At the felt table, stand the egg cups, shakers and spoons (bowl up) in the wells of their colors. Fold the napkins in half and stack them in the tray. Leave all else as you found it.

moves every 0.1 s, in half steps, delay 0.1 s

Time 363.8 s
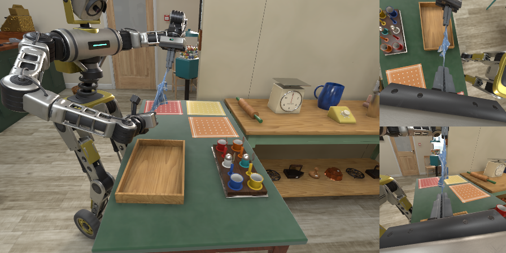C527 R463583442522515597596477482002e384548389 L475548491486591460405499531002e479522580

R500504496 L502496505
R500502496
R498502495 L500496504
R498504495 L502496505
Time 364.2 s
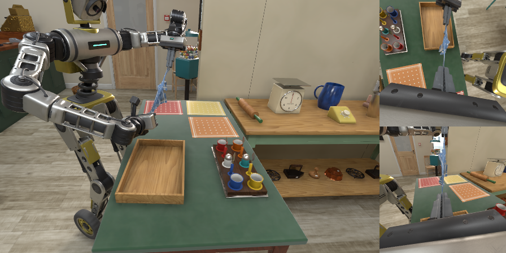C527 R463584441522515596596477482002e384548389 L476547491486591460405499531002e479522581

R498504495 L502496505
R500504496 L500496504
L501498503
hold
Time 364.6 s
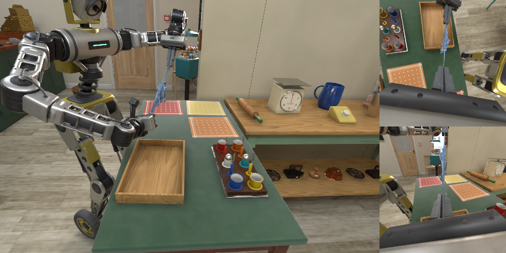C527 R462584440522515596596477482002e384548389 L476546493486591460405499531002e479522582

hold
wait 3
R499502497 L499498502
L501498503
R500504496 L500496504
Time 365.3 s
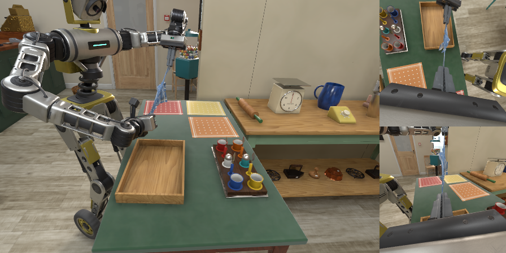C527 R462585440522515596596477482002e384548389 L476546493486591460405499531002e479522582

R498504495 L500496504
L500496504
R498502495 L502496505
R500504496
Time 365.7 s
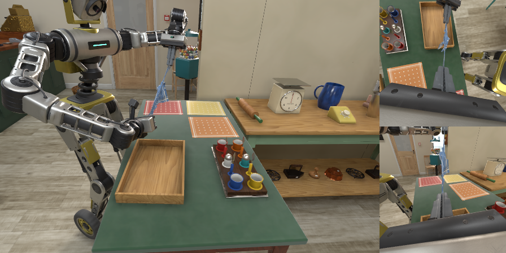C527 R462585439522515596596477482002e384549389 L476546494486591460405499531002e478522583

R500504496 L503498503
R500504496 L500498504
L500496504
R500502496 L500496504
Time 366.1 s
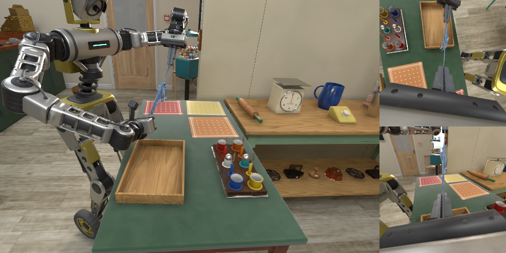C527 R462586438522515597596477482002e384549389 L477545494486591460405499531002e478522583

R498504495 L502496505
hold
hold
hold
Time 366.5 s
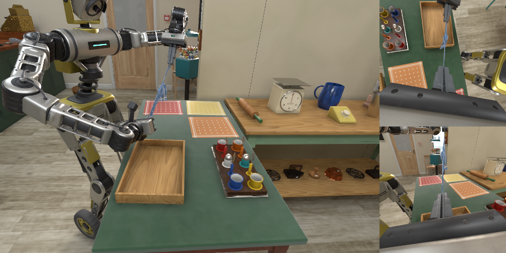C527 R462587437522515596596477482002e384549389 L477544495486591460405499531002e478522584

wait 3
R502502512 L498504490
R503506523 L495506482
R502508529 L494506478
R501508527500500500528 L495506481
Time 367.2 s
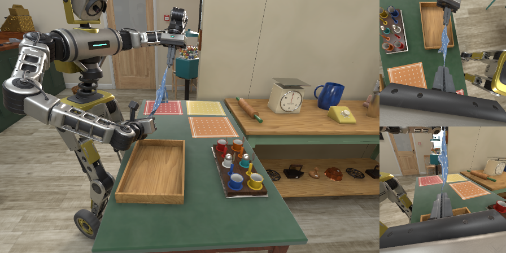C527 R462587441522515596596477482002e384550390 L476545493486591460405499531002e478522582

R502504516 L497504488
L498502495
hold
R498500499
